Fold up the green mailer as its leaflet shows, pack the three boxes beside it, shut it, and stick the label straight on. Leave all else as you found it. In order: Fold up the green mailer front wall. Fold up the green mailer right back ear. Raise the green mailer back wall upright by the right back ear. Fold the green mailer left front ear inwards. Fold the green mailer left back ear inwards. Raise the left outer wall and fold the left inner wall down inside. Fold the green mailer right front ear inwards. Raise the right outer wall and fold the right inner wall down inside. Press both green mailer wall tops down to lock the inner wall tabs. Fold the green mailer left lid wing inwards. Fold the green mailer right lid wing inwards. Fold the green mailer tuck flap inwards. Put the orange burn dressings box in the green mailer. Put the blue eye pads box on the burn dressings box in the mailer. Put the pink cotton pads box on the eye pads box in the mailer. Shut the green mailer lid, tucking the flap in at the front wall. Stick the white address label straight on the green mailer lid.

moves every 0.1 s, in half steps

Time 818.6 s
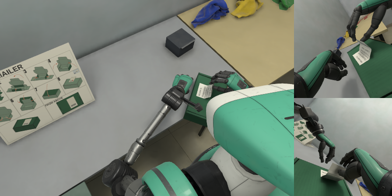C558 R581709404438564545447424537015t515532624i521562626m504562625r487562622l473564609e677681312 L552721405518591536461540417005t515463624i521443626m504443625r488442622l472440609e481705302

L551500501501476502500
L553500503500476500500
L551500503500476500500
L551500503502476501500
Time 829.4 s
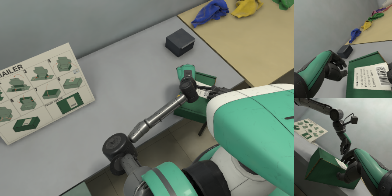C558 R581726391438563546449423538039t515520624i521574625m504574625r487575622l473576609e668688297 L552713416510591540494540409007t515464624i521442626m504442625r488442622l472439609e481691320

R491500471 L454488501504534505500
R486500473 L452494500502536506500
R481500479 L451496498502538506500e438448481
R476498489500502500500 L451494498503538503500e441438485
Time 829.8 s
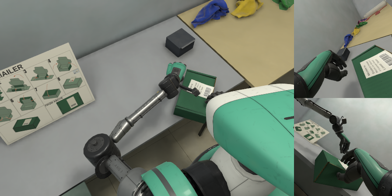C558 R578726386438564546449423538039t515520624i521574625m504574625r487575622l473576609e667687293 L542712416517591538467541415007t515464624i521442626m504442625r488442622l472439609e468683316

R470500499500504500500 L452494500503536503500
R470500505500506500500 L454494499501534504500
R475500506t500501500 L458494500501532504500
R476500503500504500500 L461494502501530504500e479440500
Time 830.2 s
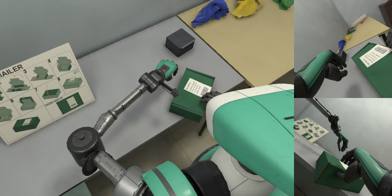C558 R572727387440564548450423540039t515519624i521574625m504574625r487575622l473576609e664691293 L533711416523591535446541427007t515464624i521442626m504442625r488442622l472439609e458667314

R476500503500504500500 L461496502501528504500e490480495
R474498504500506500500 L463496501501528504500e498522488
R472498504500506500500 L475496499503522503500e503534489
R470500505500506500500 L489498497
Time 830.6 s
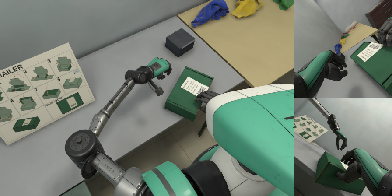C558 R566727388442564551452423542039t515520624i521574625m504574625r487575622l473576609e661695294 L526710416526591532433541438007t515464624i521442626m504442625r488442622l472439609e457668313

R470500505500506500500
R470500505500506500500 L502500499
R468498506500506500500
R468498506501506502500
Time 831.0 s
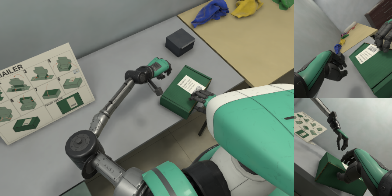C558 R559727389445564553454423545039t515519624i521574625m504574625r487575622l473576609e656700295 L526710416526591532433541438007t515464624i521442626m504442625r488442622l472439609e457668313

R476500503
hold
hold
hold
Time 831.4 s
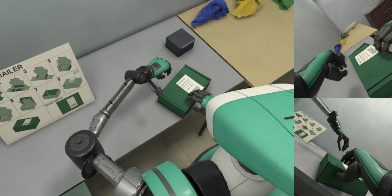C558 R557727390445564554455423545039t515520624i521574625m504574625r487575622l473576609e653702295 L526710416526591532433541438007t515464624i521442626m504442625r488442622l472439609e457668313

hold
R489500504500502500500
R475500508
R471500509500502500500
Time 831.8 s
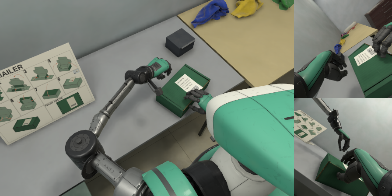C558 R555727391445564554455423545039t515520624i521574625m504574625r487575622l473576609e651704296 L526710416526591532433541438007t515464624i521442626m504442625r488442622l472439609e457668313

R472498511500502500500
R472498511500504500500
R471500509
R471500507500502500500
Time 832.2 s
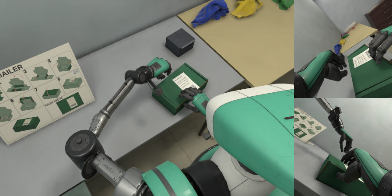C558 R547727393447564556456423546039t515520624i521574625m504574625r487575622l473576609e647708299 L526710416526591532433541438007t515464624i521442626m504442625r488442622l472439609e457668313

R471498509500502500500
R471500509500502500500
R475500508500502500500
R485498505500502500500
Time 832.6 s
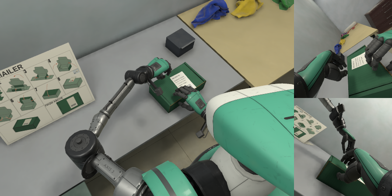C558 R542727395448564556457423547039t515520624i521574625m504574625r487575622l473576609e642712301 L526710416526591532433541438007t515464624i521442626m504442625r488442622l472439609e457668313

hold
R500500500
hold
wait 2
R503482497t500495500i500505500m500506500r500505500l500505500
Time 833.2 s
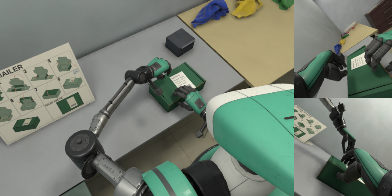C558 R542727395448564556457423547039t515520624i521574625m504574625r487575622l473577609e641712302 L526710416526591532433541438007t515464624i521442626m504442625r488442622l472439609e457668313

R508462493499496498500t500489500i500511500m500511500r500511500l500510500
R513450500499488490500t500484500i500515500m500515500r500515500l500514499
R516448512501480483500t500483500i500517500m500516500r500517500l500515497e601452647
R516456518500474479500t500484500i500513500m500516500r501514500l500512495e597424667
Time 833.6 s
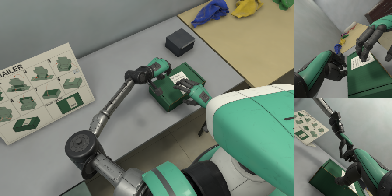C558 R544716396447568551446427542077t515501625i521593626m504593625r487594622l473594607e656706319 L526710416526591532433541438007t515464624i521442626m504442625r488442622l472439609e457668313

R513466521499470477500i500510500m500510500r500510500
R511478524501470477500l499505498
R511488524501470477500 L498502499499498498500
R511492524499470477500 L486518494500486500500
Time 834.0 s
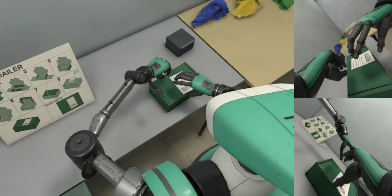C558 R546711400449576540429436529092t515493625i521601626m504600625r487601622l472599605e669683350 L526711416527591532434541438007t515464624i521442626m504442625r488442622l472439609e457668313

R511496524500472479500 L472536492500476500500
R511496522500476481500 L477532492500478500500
R510496518500482485500 L488524493500486500500
R508496514500486487500e494458523 L493518496500492500500
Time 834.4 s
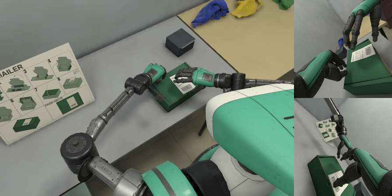C558 R548711404454583531416448514092t515493625i521601626m504600625r487601622l472600605e670663364 L521718415521591536444541428007t515464624i521442626m504442625r488442622l472439609e455667310

R506498513500486487500e493470519 L495518497500494500500
R506498513500484487500e493474517 L496514499
R505498509499484490500 L498514499
R504500507498484488500 L500514500
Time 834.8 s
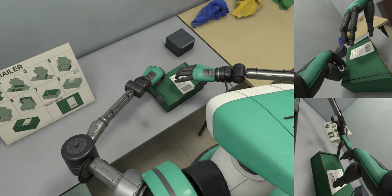C558 R549711406458587525410456503092t515493625i521601626m504600625r487601622l472600605e668658367 L520721415521591536445541427007t515464624i521442626m504442625r488442622l472439609e455668309

R502502508500480485500 L502510499
R505504509500474481500 L500504500
R505506509500470479500
R504506507499470477500
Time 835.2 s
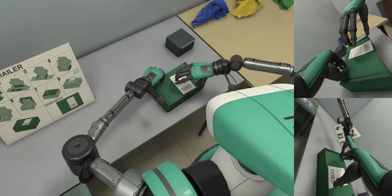C558 R551712408467593517406469485092t515493625i521601626m504600625r487601622l472600605e665659370 L520722415521591536445541427007t515464624i521442626m504442625r488442622l472439609e455669309

R504510505501470477500
R504512505501472477500
R503514503499472477500
R503516503499470477500
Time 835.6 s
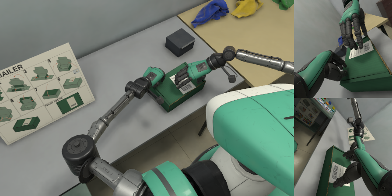C558 R552715408480597511408485464092t515493625i521601626m504600625r487601622l472600605e658663376 L520722415520591536445541427007t515464624i521442626m504442625r488442622l472439609e455669309

R503516503501470477500
R503516503501472477500
R502512501500478481500
R502504499499488490500
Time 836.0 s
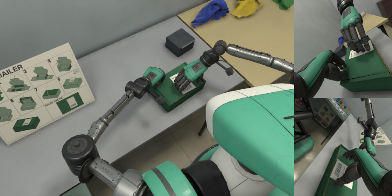C558 R553718408493599508415498447092t515493625i521601626m504600625r487601622l472600605e650666382 L520722415520591536445541427007t515464624i521442626m504442625r488442622l472439609e455669309

hold
hold
hold
L500502500
L500506500
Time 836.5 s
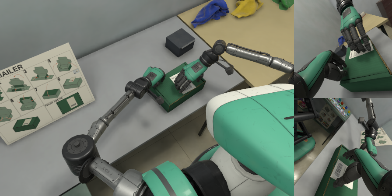C558 R553718408493599508416498446092t515493625i521601626m504600625r487601622l472600605e649666382 L520722415520591536445541427007t515464624i521442626m504442625r488442622l472439609e455669309

L499508498
L499508498
L500510500
L500510500
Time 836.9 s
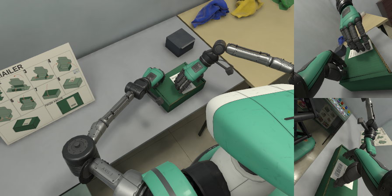C558 R553718408493599508416498446092t515493625i521601626m504600625r487601622l472600605e649666382 L520723414520591536445542427005t515462624i521442626m504442625r488442622l472439609e455669309

hold
L502510501t500503501
Lt500504502
Lt500505502
hold
R501504502t500502500i500497500m500498500r500497500l500499501 Lt501506502
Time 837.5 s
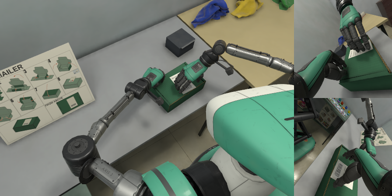C558 R553718408493599508416498446092t515493625i521601626m504600625r487601622l472600605e649666382 L520723414520591537445542427004t515461624i521442626m504442625r488442622l472439609e455670309

R501514502t500506501i500498500 L500512500t501507502
R501522502t500500499i500500499m500499500r501500500
R502522501500502500500t500502500i500499500m500499500r501500500 Lt501508502
R502518501t500511501i500494501m500496500
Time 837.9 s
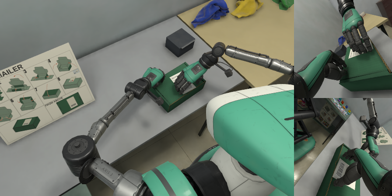C558 R553722408493599508415498447087t515496625i521598625m504598625r488599622l472599605e649667382 L520723414521591537445542427004t515461624i521442626m504442625r488442622l472439609e455670309

Rt500499500i500499500m500499500r500499500 Lt500509502
Rm500501500
R498500501i500503499 Lt500510502
hold
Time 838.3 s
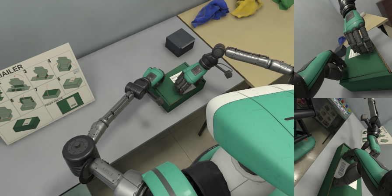C558 R553723408493599508415498447086t515496625i521597625m504598625r488598622l472599605e649667381 L520723415521591537445542427005t515462624i521442626m504442625r488442622l472439609e455670309

Lt500511502
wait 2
R501502502 Lt500511502
hold
Lt500512502
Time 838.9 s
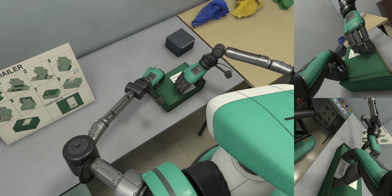C558 R553723408493599508415498447087t515496625i521598625m504598625r488598622l472599605e649667381 L520723415521591537445542427005t515463624i521442626m504442625r488442622l472439609e455670309

R500502500
hold
R498502501 Lt500512503
hold
Lt500513503
hold
Rt500501500i500497500m500498500r500499500l500501500
Rt500507500i500491500m500492500r500493500l500496502
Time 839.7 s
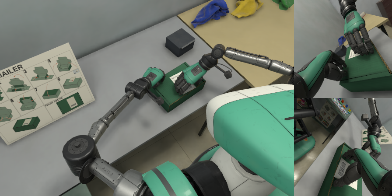C558 R553723408493599508415498447086t515496625i521597625m504598625r488598622l472599605e649668381 L520723415521591537445542428006t515463624i521442626m504442625r488442622l472439609e455670309

Rt500511500i500488500m500488500r500489500l501491504
Rt500510500i500495500m500495500r500490500l501490503 Lt501514503
Rt500503500i500496500m500495500r500496500l500496502
Rm500499500r500494500l500495500 L499514498
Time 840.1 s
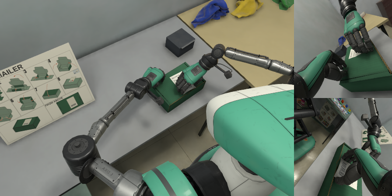C558 R553723408493599508415498447067t515506625i521588625m504588625r488587622l473589609e649667381 L520723415521591537445542428006t515463624i521442626m504442625r488442622l472439609e455670309

Rt500504500i500496500m500498500l500495500 L499514498
Rt500505500l500496500 Lt500514502
Rt500506500i500495500m500498500r500499500l500498500
R501502502t501506500m500497500r500501500l500504500
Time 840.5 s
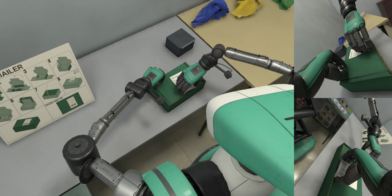C558 R553723408493599508415498447064t515507625i521585625m504586625r488584622l473584609e649667381 L520723415521591537445542428007t515464624i521442626m504442625r488442622l472439609e455670309

Rt501506500
Ri500496500m500497500r499500500l500499500
Rt500502500i500497500m500498500l500493500
Rt500501500i500498500 Lt500514503
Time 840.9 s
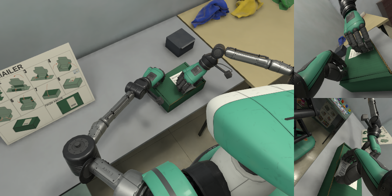C558 R553723408493599508415498447059t515510625i521583625m504585626r487585622l473585609e649667381 L520723415521591537445542428007t515464624i521442626m504442625r488442622l472439609e455670309

R501498502t500499500i500499500
R501494502
R499492502t501500500i500502500m500501500r501501500l500503500
R499490502l500507500
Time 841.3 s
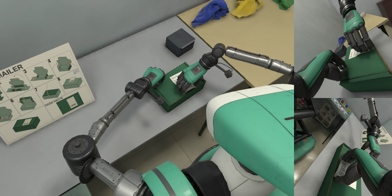C558 R553722408493599508415498447059t515509625i521583625m504584626r487585622l473582609e649667381 L520723415521591537445542428007t515464624i521442626m504442625r488442622l472439609e455670309

R499488502 L499512496
R499488502t500499500i500501500l500501500 Lt500513502
Rl500501500
R498498501 L499514496
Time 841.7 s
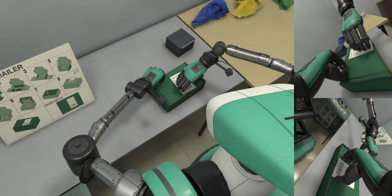C558 R553720409493599508415498447061t515509625i521585625m504585626r488586622l473587609e649667382 L521723415521591537445542427007t515464624i521442626m504442625r488442622l472439609e455670309

hold
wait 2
R498500499 Lt500512503
R498500499499502502500
hold
